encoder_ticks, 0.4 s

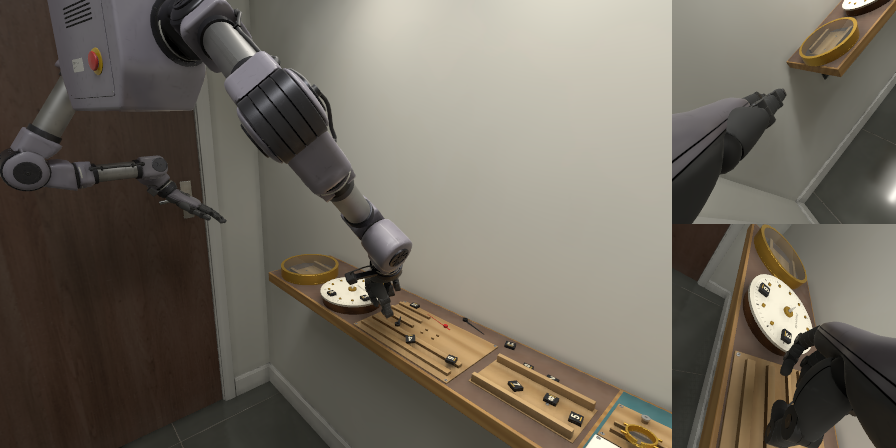R joints -42 56 100 87 -21 -73, 252 -488 45, 17 -16 -97, 67 74 -1, 16, tips 16 25 108, 23 68 110, 5 43 74, -11 40 66, -27 37 59. L joints -40 10 131 27 -58 -33, 241 239 108, 1 0 -100, -82 57 -1, 29, tips 56 -104 75, 30 -143 96, 5 -153 102, -20 -145 97, -44 -123 85. Torso joints 660. Base. Camera -418 -856 466, 77 58 -28, 60 -80 0
1569,2688,3184,3033,1810,1220,16,16,25,108,23,68,110,5,43,74,-11,40,66,-27,37,59,1598,2165,3537,2359,1383,1669,29,56,-104,75,30,-143,96,5,-153,102,-20,-145,97,-44,-123,85,660,0,0,2048

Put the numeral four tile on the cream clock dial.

1713,2716,2979,3276,1486,710,16,16,24,109,23,69,110,5,43,74,-11,40,65,-27,38,59,1598,2165,3537,2358,1383,1669,29,55,-104,75,30,-143,97,5,-153,103,-20,-145,97,-44,-123,85,660,0,0,2048
